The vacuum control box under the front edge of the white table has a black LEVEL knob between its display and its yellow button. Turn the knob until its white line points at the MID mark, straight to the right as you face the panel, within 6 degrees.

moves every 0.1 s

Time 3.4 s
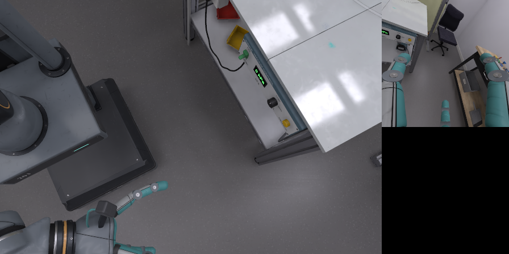C580 R490640226590544500504493400142t500418647i571541647m429541647e399557270

Rt500501500i499500500m501500500
R504505504501498500500t500512500i490494500m510494500
R512513511503496499500
R522525520505493498500t500511499i491495499m509495499
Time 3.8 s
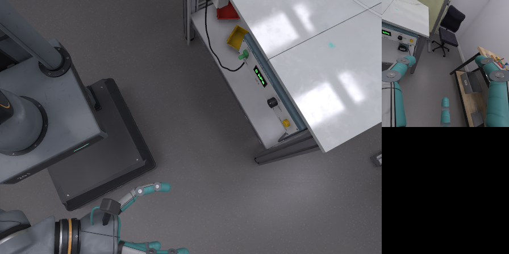C580 R492643228590544504507495400126t500429647i561535647m439535647e401558268

R531534529507490497500t500507499i491495499m509495499
R536541535508489496500t500506500i490495500m510495500
R538543538508489495500t500505500i490494500m510494500
R537544539508489495500t500506500i489494500m511494500
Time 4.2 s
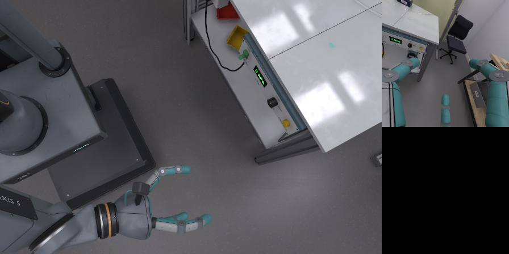C580 R504656240590539518519503402104t500437647i551529647m449529647e415563258

R537545540507490495500t500507500i490494500m510494500
R537545540507491494500t500508500i490494500m510494500
R537545541506492494500t500508500i490494500m510494500
R536545541506492494500t500508500i490494500m510494500
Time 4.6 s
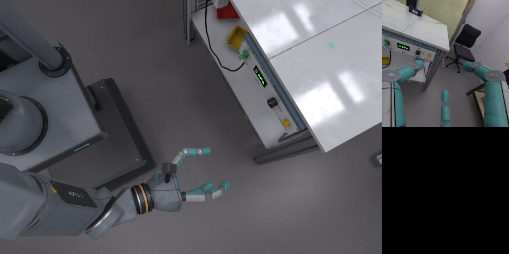C580 R517671254590532530529509405080t500446646i539522647m461522647e435575251

R534545542505493494500t500509500i490494500m510494500
R534545543505493494500t500510500i490494500m510494500
R533545543505494493500t500512500i491495500m509495500
R532545544505495493500t500512500i496497500m504497500
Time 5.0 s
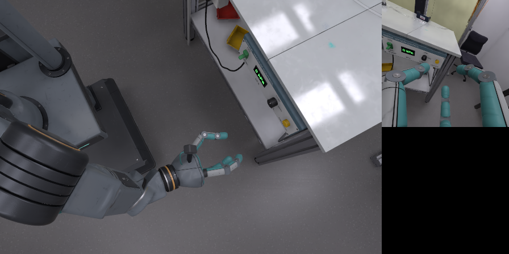C580 R529686268589524539537512408054t500459647i528516647m472516647e455592251

R532545544504496492500t500512500i496498500m504498500
R531545544504496492500t500502500
R531546544504496491500t500507498i487493496m513493496
R530546545504497491500t500505500i499500500m501500500
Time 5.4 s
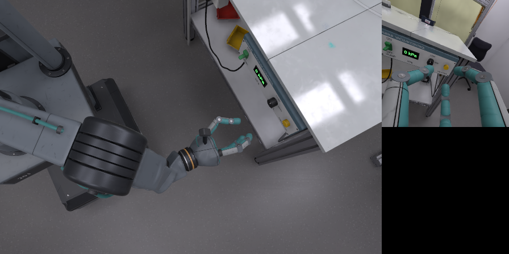C580 R540701283589514544543512410038t500468646i521512645m479512645e471611257

R529546546503498490500t500511497i489493495m511493495
R525541543503499490500t500502501i505503502m495503502
R519535536503499492500
R513525527502499494500
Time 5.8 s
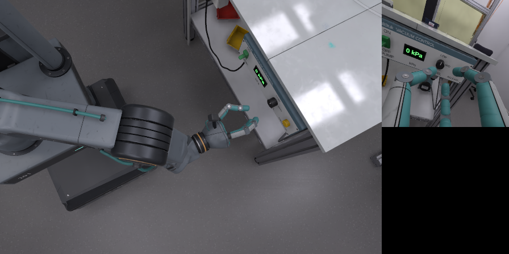C580 R548714296589503546545511412038t500472646i523513646m477513646e481632268

R507516518501499496500
R503509510501500497500
hold
Rm499500500
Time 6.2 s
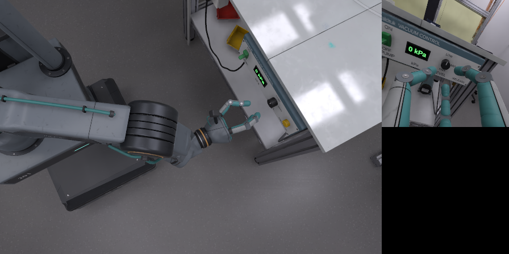C580 R549717300589500546546511412041t500471647i524514647m476514647e483639272

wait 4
R499498500
hold
R499498499
R499498499
hold
hold
hold
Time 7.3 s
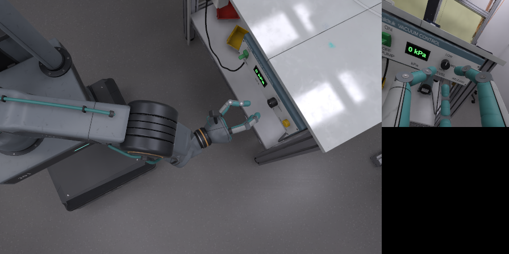C580 R549717300589500546546511412041t500471647i524514647m475514647e483639272

R509500505
R519500509
R529501514
R532501515t500505500i495497500m505497500
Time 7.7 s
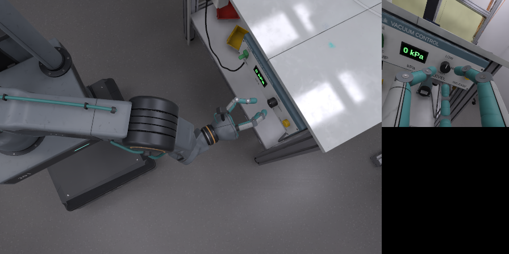C580 R556718303589500546546510412041t500471647i524514647m475514647e484641275

R529500515
R524499512t500505500m505497500
R516499508t500505500i495497500m505497500
R509499505t500505500i495497500m505497500
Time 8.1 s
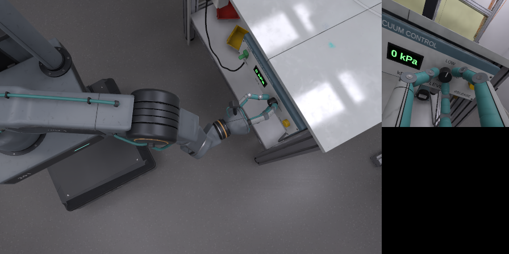C580 R564718307589499546546511412028t500478647i519511647m481511647e484643279

R504499502t500505500i495497500m505497500
Rt500500499i499499500m505497500
Rt500505498i493496497m506497497
Rt500513494i483490490m516491491
Rt500521490i474485483m524486483
Rt500519491i476486485m523487485
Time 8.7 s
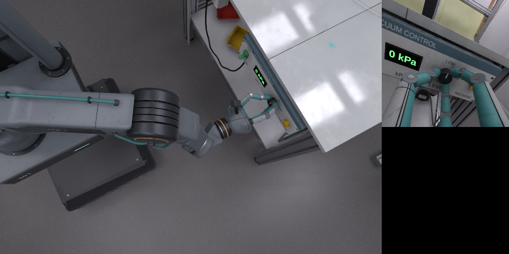C580 R564718307589500546546511412021t500480646i516510646m484509646e484643280

Rt500515493i481488489m518490489
hold
R499499500505500503500
R499499500515500509500
R499499500529500516500
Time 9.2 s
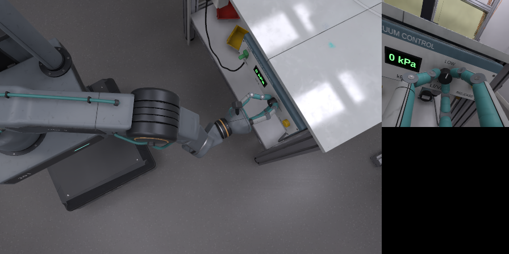C580 R564718307589500546546517413022t500480646i516510646m484509646e484643280

R499499500543500523500
R499499500553500527500
R499499501558500530500t500516493i480488488m519488489
R499499501560500531500t500518491i477486486m521486486
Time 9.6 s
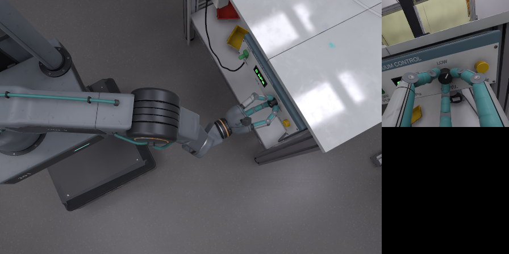C580 R564718307589500547530577443022t500480646i516509646m485509646e484643280

R499498501560500532500t500520490i475485484m523485484
R499498501555500529500t500521489i474484482m524484483
R499498500546500524500
R499498500532500517500
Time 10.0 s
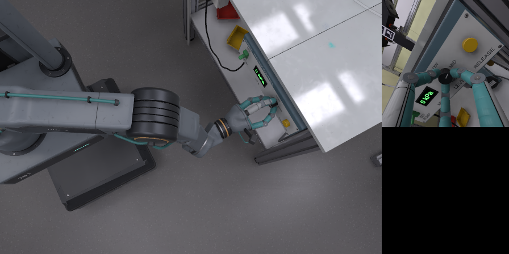C580 R564718308588500547503600493021t500481646i516510646m485509646e484643280

R499499500518500509500
R499499500508500504500
hold
hold
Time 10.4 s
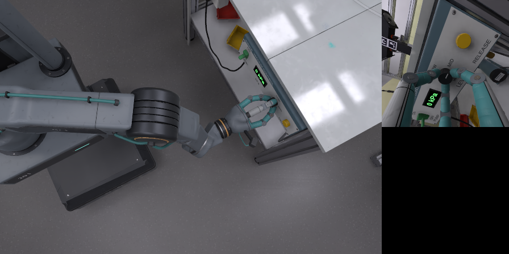C580 R564718308588500547495599509021t500481646i516509646m485509646e484643280

hold
R498499500t500516493i480488488m519488489
R496498499t500505498i493496497m507496497
R491498496t500499500i501500500m499500500
R484498492
R472499485t500498499i501501499m498501499
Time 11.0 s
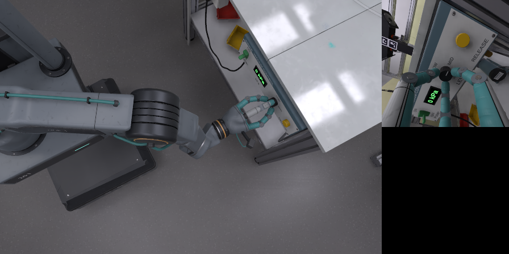C580 R561718306588500547495599509025t500479646i518511647m483510647e484642279

R462499480t500496499i502501499m497502499
R456499477t500484500i514508500m485509500
R455498477t500477501i521512500m478512501
R462499481
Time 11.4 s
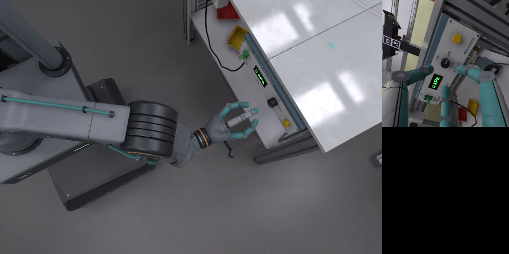C580 R548718299589501546495599509059t500461647i532519647m468518647e483639272

R472499485
R484499491
R492499496
hold
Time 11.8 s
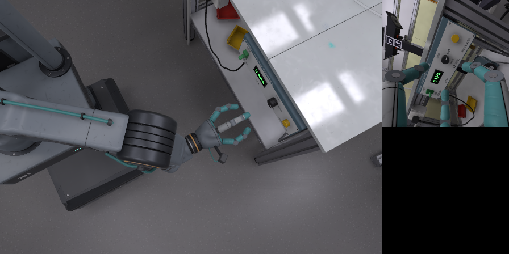C580 R542718296588500547495599509074t500455647i539523646m461522647e482639268

hold
hold
hold
hold
